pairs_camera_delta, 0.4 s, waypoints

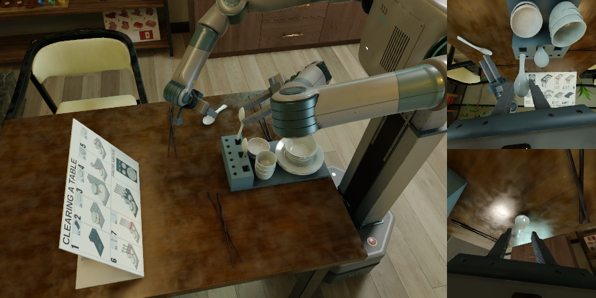R -61 -148 1391, 35 12 93, -81 -46 37, 54. L 71 -113 1168, -81 42 41, 18 84 -51, 41. Base. Camera 1039, 2 -64 -77

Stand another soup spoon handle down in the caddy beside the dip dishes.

R: position x=+1 y=+6 z=+5 rotation rx=+0.0 ry=-0.1 rz=+0.1 | L: position x=+0 y=+18 z=+20 rotation rx=+0.1 ry=+0.2 rz=+0.0 grip=-19 | base forward=+0 left=+0 turn_left=+0.0
